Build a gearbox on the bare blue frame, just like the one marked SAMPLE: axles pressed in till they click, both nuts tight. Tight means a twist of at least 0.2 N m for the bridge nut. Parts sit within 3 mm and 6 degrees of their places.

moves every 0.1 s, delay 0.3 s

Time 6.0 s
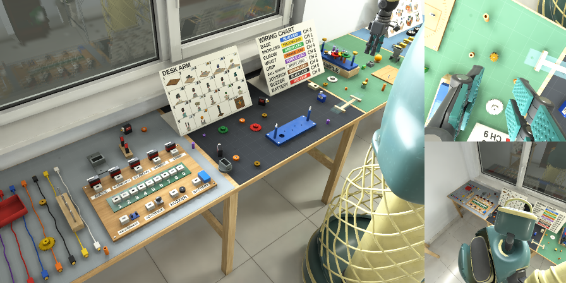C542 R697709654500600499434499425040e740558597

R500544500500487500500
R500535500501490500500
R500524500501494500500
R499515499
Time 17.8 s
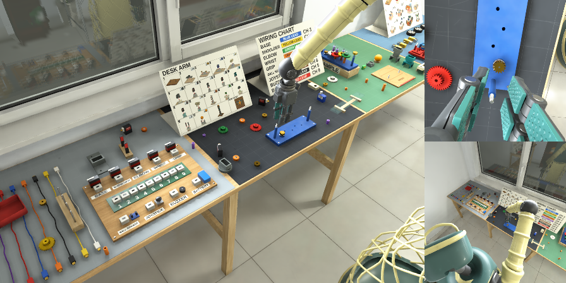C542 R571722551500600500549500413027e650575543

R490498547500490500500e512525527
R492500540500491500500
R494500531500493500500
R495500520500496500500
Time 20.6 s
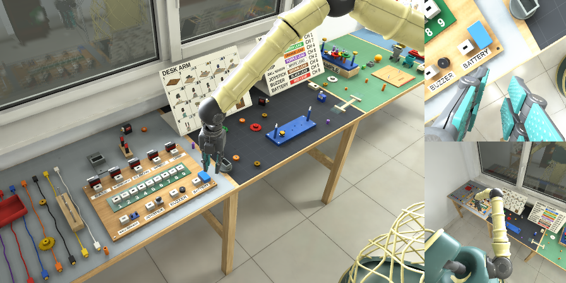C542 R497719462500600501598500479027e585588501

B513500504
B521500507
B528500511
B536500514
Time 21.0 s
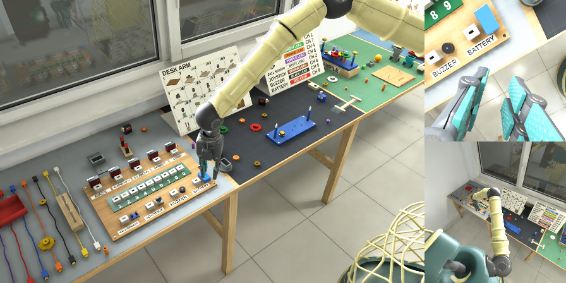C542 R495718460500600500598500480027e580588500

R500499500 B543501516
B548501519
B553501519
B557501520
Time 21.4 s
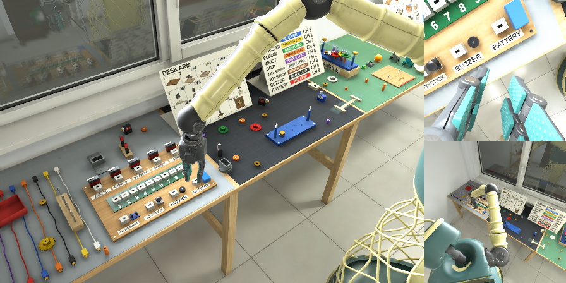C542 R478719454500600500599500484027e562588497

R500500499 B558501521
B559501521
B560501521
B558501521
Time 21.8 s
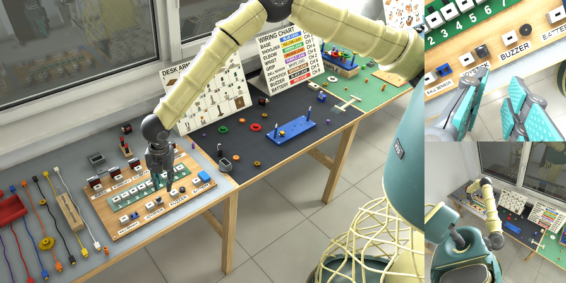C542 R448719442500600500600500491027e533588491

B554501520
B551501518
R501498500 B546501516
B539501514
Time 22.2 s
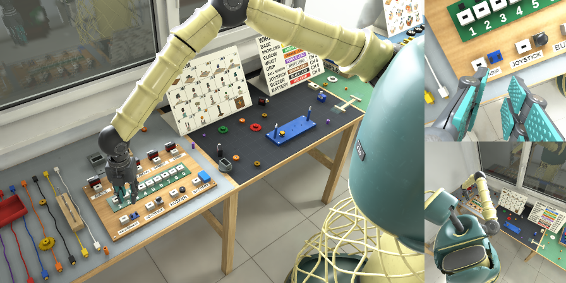C542 R422719429500600500600500497027e504588483

B532500511
B525500508
B517500507
B508500504
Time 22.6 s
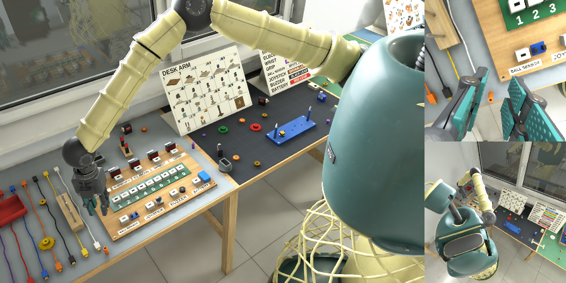C542 R407719421500600500600500501027e484588477

hold
hold
hold
hold
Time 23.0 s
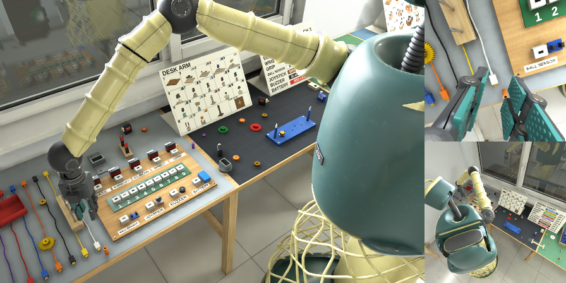C542 R403719417500600500600500502027e478588475

hold
hold
R490499505500497500500
R477500511500493500500
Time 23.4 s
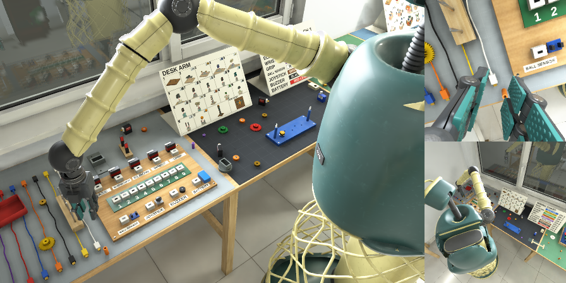C542 R403719418500600500600500502027e478588475

R465503516500490500500
R459506518500488500500
R466515516500488500500
R478522510500489501500
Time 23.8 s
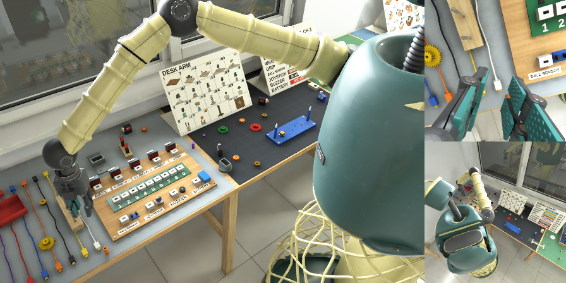C542 R394719422500600500599500512027e476594477

R489521504500492501500
R496515501500495501500
R500508500
hold
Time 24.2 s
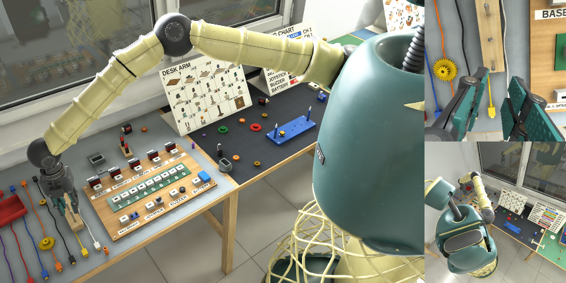C542 R383727427501600500596499527027e473608478

hold
hold
hold
R500499499
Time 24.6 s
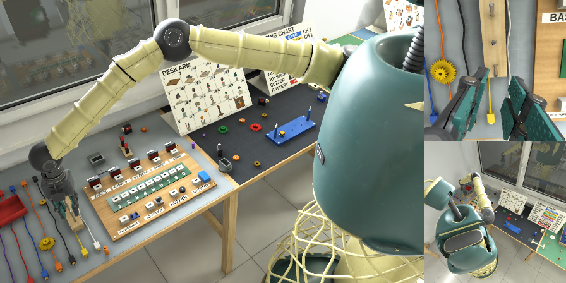C542 R383729427500600501596500529027e473610478

R499499498
hold
hold
hold
R499507500
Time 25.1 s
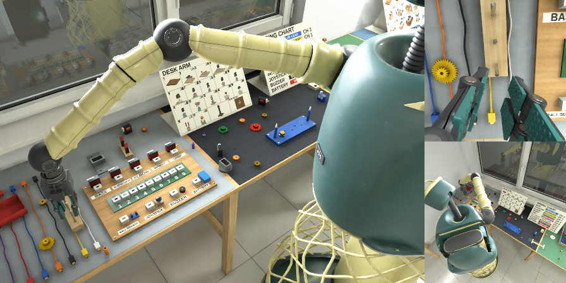C542 R383729427500600501596500529027e473610477

R498515500
R499521499
R500522500
R500520500
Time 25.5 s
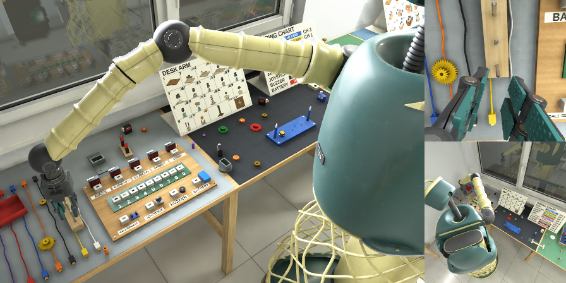C542 R382734427500600501596500529027e472613476

R501518500
R500513499
R500508500e499508502
R500504500
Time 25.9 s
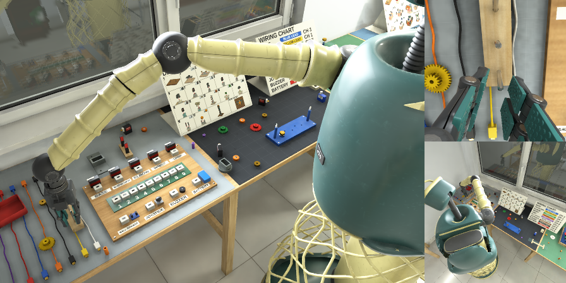C542 R382742427500600501596500529027e471619475

hold
hold
R501499500500500500472
hold
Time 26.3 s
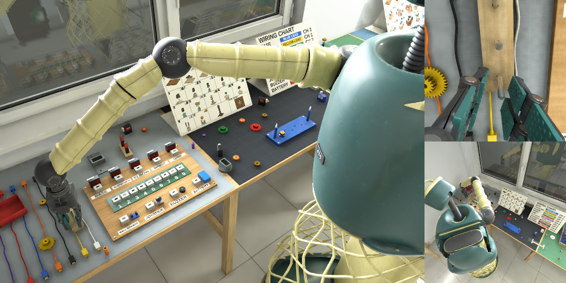C542 R382744427500600501596500529027e471622475

hold
hold
hold
hold
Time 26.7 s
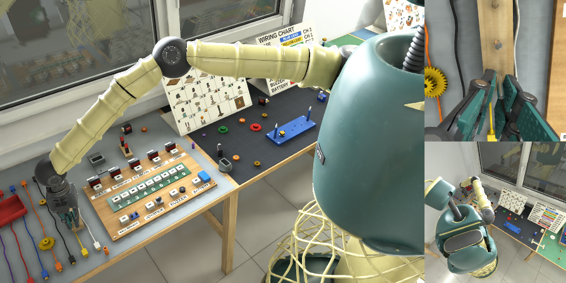C542 R382744427500600501596500529004e471621475

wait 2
R500489499
R500475499
R500460500
R502452500
R502448500
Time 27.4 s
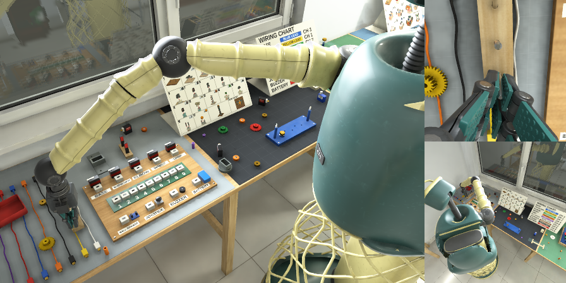C542 R382739427500600501596500529004e471617476

R506450497
R519459490e510464508
R532470484
R541484480
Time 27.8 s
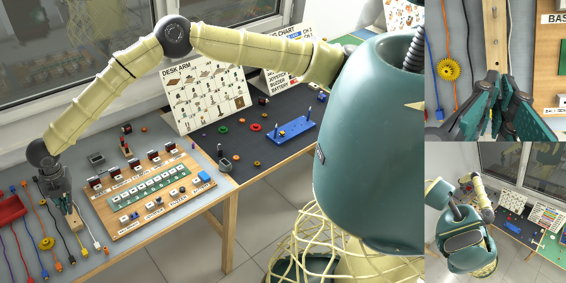C542 R382720427499600500596501529004e474601479

R544493477
R540499479
R533500484
R524500489
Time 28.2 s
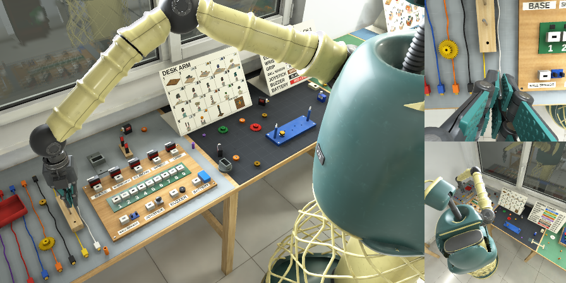C542 R397709420499600500596501529004e480585479

R515500492
R507500496
hold
R500500500
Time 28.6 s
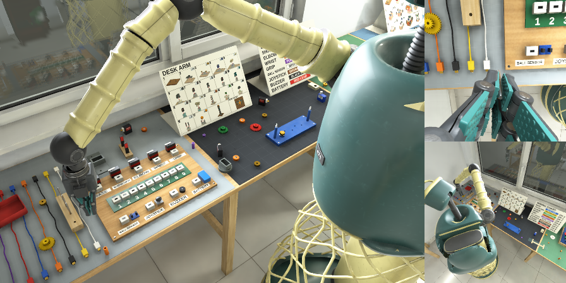C542 R410709413500600500596500529004e482579477

hold
hold
B497500495
B492500486
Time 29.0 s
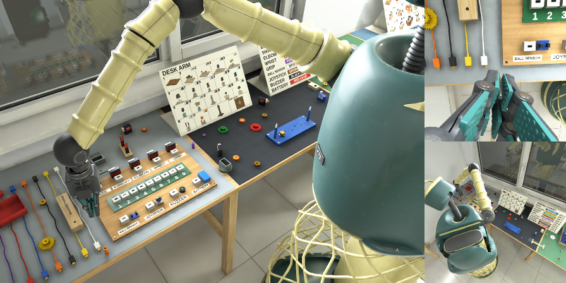C542 R411709413500600500596500529004e482579477

B486500475
R502497502 B480501464
R501498502 B475501454
R501499502 B471502447
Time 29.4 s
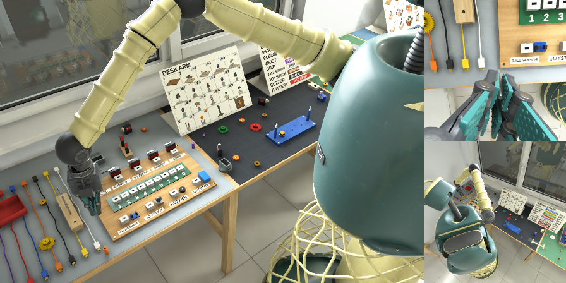C542 R413709418500600501597500526004e488579482

B466502439
B462502434
R502498500 B459503428
B457503424
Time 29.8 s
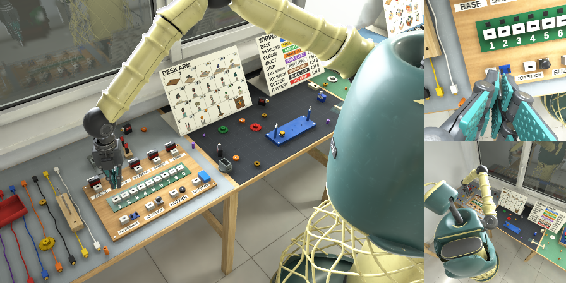C542 R426709450500600500599500511004e512579503

B456503423
B456503422
B456503423
B457503425
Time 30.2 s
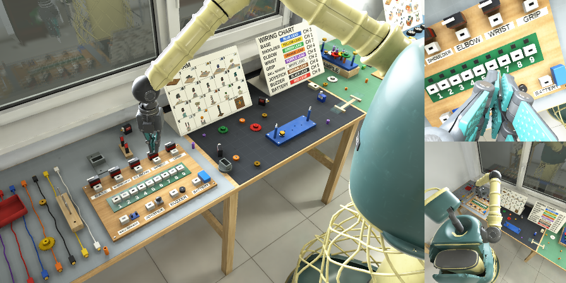C542 R456709492500600500599500489004e552579525

B459503428
B462503434
B465502441
B470502448
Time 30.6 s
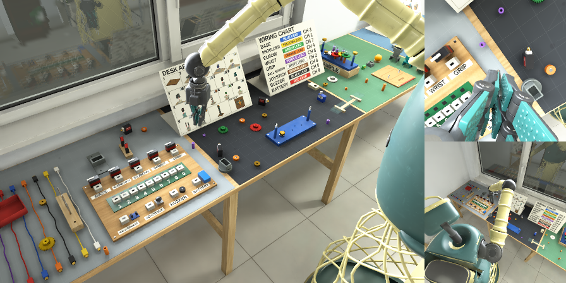C542 R501709531500600500593500463004e597579537

R498500498 B475502455
B480501465
B485501476
R498501499 B491501485
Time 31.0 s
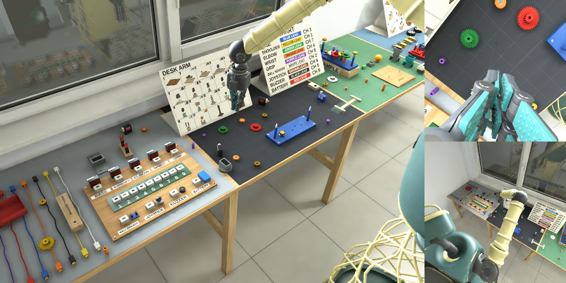C542 R531708547500600500586500450004e630579539

R497501499 B497501492
B500501487
B500501470
R503499501 B500501454
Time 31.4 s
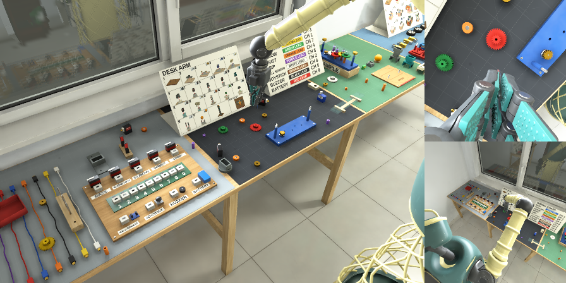C542 R545708552500600500583500444004e639579538

R505497501 B501501444
R502499501 B501501438
B501501437
R500500499 B500501443
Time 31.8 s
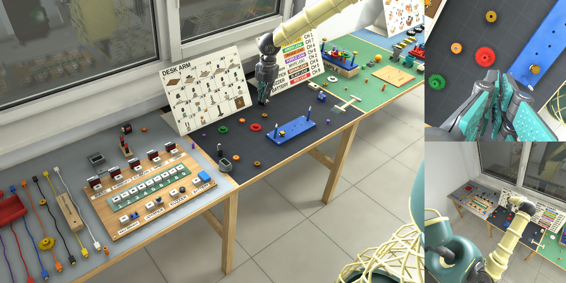C542 R561709565500600500577500436004e657579542

B500501454
R500499499 B501501470
R497500499 B501501487
R495501499
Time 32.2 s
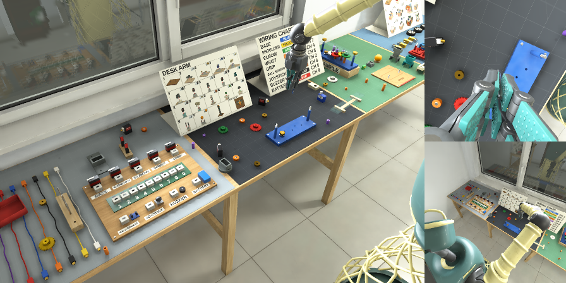C542 R597709586500600500563500422004e683579545

hold
hold
hold
hold
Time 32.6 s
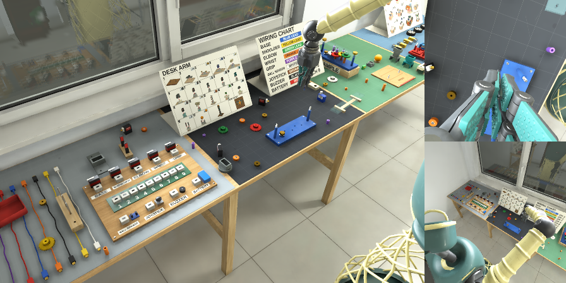C542 R600709588500600500561500421004e686579545

hold
hold
hold
hold
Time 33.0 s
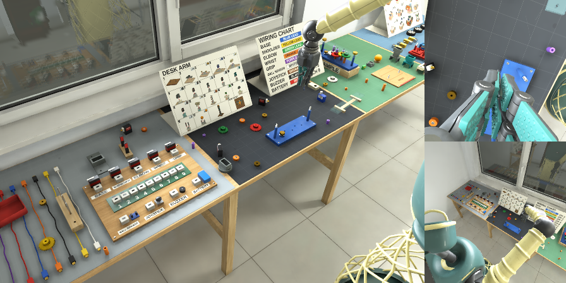C542 R600709588500600500561500421004e686579545

R499500488 B500500500
R499500475
R498501461
R497504453500501500500
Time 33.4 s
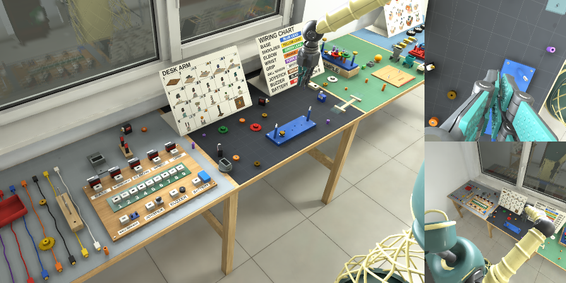C542 R600709587500600500561500421004e685578544

R497516459
R498529472
R499542486
R500549496e485530509
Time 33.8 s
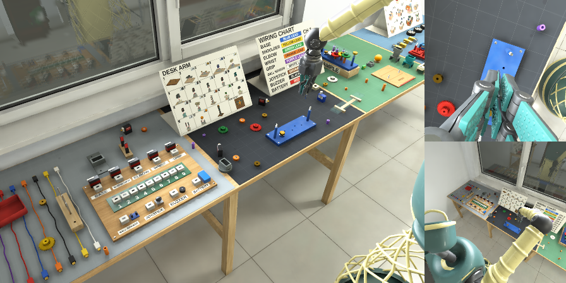C542 R599712569500600501561501421004e680571539

R500546499e487532510
R500537500
R500525500
R500516499
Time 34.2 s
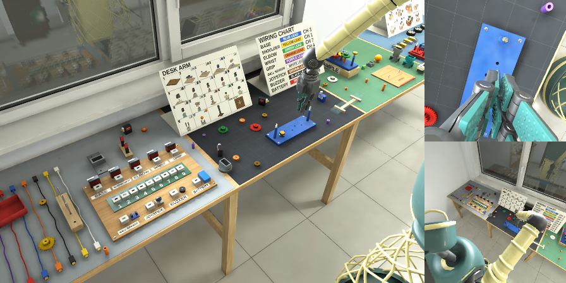C542 R599732565501600500561499420004e673583541

R500507500
hold
hold
hold
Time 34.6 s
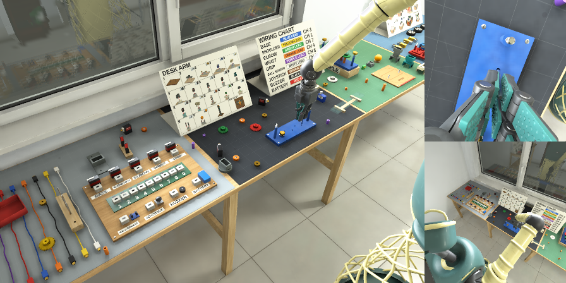C542 R599740565500600500561500421004e670588542

hold
hold
R501500500
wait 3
R500501499
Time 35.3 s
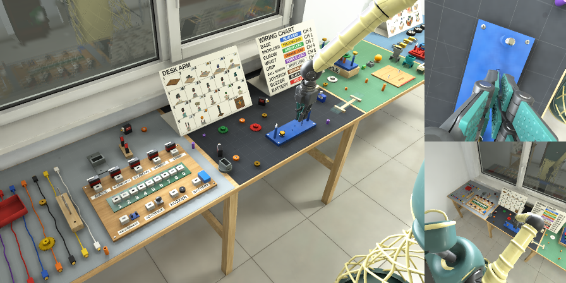C542 R599740565500600500561500421004e670588542

R499502499
R499503499
R500503499
R500503500
R500502500
R500503500
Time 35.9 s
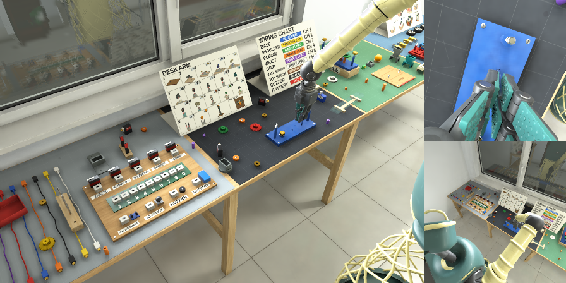C542 R599741565500600500561500421004e670589542

R500504500
R500505500
R500505500
R500504499
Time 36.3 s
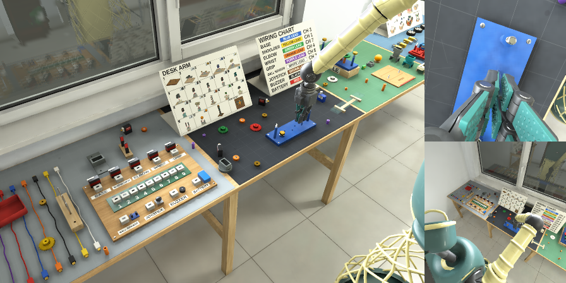C542 R599743565500600500561500421004e669590542

R500499500
hold
hold
hold
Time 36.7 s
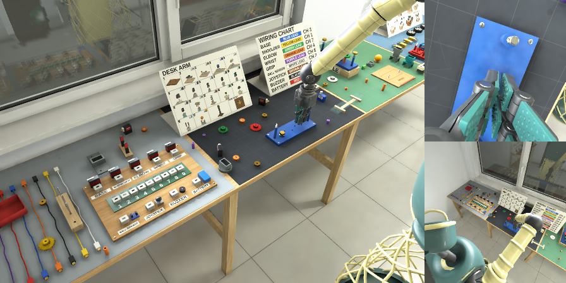C542 R599744565500600501561500421004e669591542

hold
hold
R500499499500500500514
R500499499500500500507
hold
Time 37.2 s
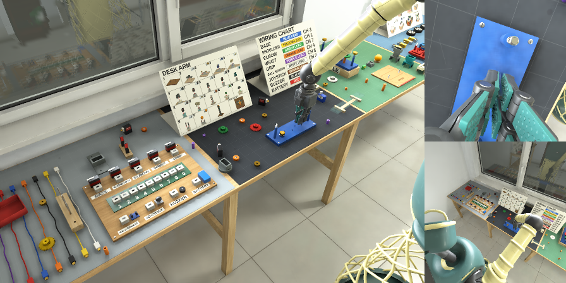C542 R599744565500600500561500421004e669591542

hold
R500498500
R500488500
R500477500
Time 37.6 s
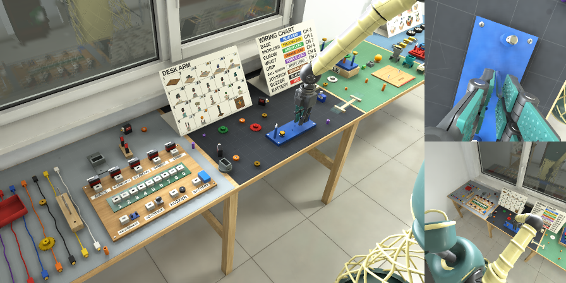C542 R599743565500600500561500421013e669591542

R500467500
R502463500500500500516
R508468505
R517477510
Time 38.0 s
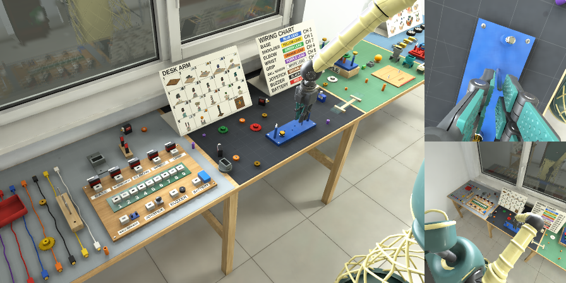C542 R599737565500600500561500420013e672584541

R530487518
R539493524
R544496527e539497513
R545498528e540499513
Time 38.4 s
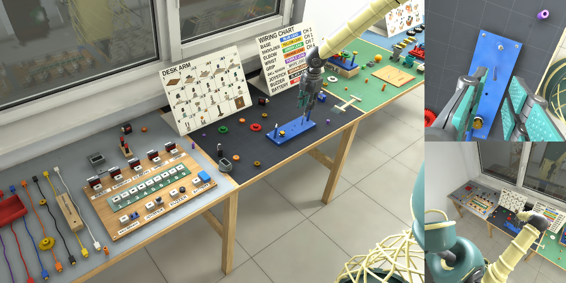C542 R604724568500600501561501421029e681576542

R545500528e538500511
R545500527e536501510
R545500527e537502509
R544500527e537503508
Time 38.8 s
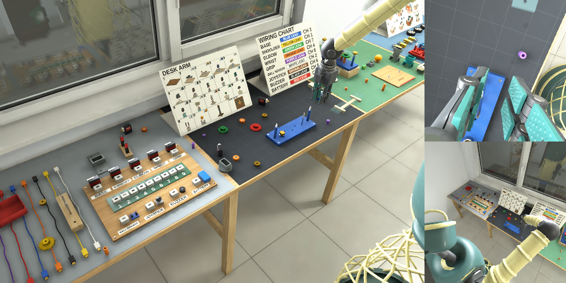C542 R626723582499600500561501420029e698575547

R545500527500501500500
R545500527
R544500527
R544500528
